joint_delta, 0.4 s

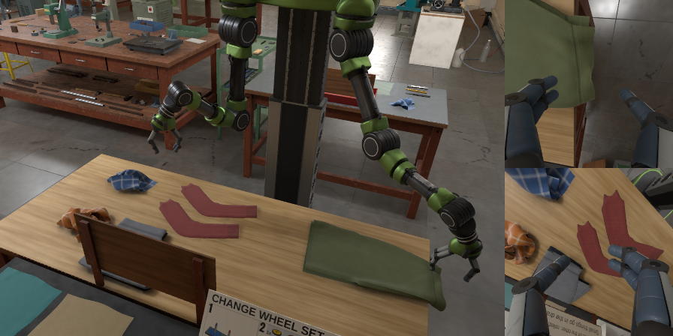R joints 22 -4 134 -17 -92 -160, 406 -384 1068, 0 0 -100, -66 75 0, 56, tips 0 -37 146, 12 36 146, -12 36 147. L joints 51 32 52 -23 -59 -134, 445 705 881, 0 -12 -99, 2 99 -12, 90, tips 0 55 145, 12 -53 146, -12 -53 146. Torso joints 737. Base. Camera 1545 406 1832, -80 -30 -53, -37 93 3

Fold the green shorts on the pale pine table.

R500500500500500500501t500499499i500501500m500500500 L504491551511462476500t500500500i500500500m500500500 B500500500
